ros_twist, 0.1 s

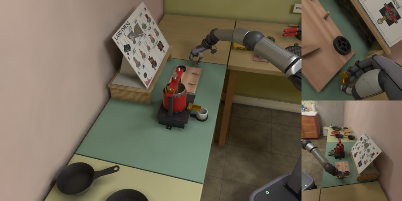R 173 -768 28, 0 0 -100, 77 -64 0, 10, tips 13 28 104, 20 51 105, 5 49 105, -8 34 52. Base. Camera 1021 376 943, -33 -69 -65, -88 46 -5

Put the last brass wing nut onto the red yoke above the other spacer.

twist: {linear: {x: 0.162, y: 0.052, z: 0.167}, angular: {x: -0.02, y: -0.01, z: 0.45}}
gripper: {position: 0.000}
thumb: {thumb_x: 0.000, thumb_y: 0.000, thumb_z: 0.000}
index: {index_x: 0.000, index_y: 0.000, index_z: 0.000}
middle: {middle_x: 0.000, middle_y: 0.000, middle_z: 0.000}
ring: {ring_x: 0.000, ring_y: 0.000, ring_z: -0.017}
cmd_vel: {linear: {x: 0.000, y: 0.000}, angular: {z: 0.00}}
